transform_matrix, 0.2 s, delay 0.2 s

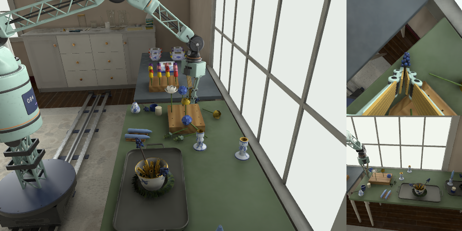R 1019 91 29, -5 -5 -100, 63 -78 1, 4. Base. Camera 849 -1296 689, 4 88 -48, 100 -6 -3
matrix: 0.774 0.631 -0.048 1.019 0.630 -0.776 -0.045 0.091 -0.066 0.005 -0.998 0.029; gripper: 0.004
base: 0.000 0.000 0.000

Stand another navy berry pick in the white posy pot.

matrix: 0.764 0.645 -0.023 1.026 0.645 -0.764 -0.001 0.084 -0.018 -0.014 -1.000 0.089; gripper: 0.000
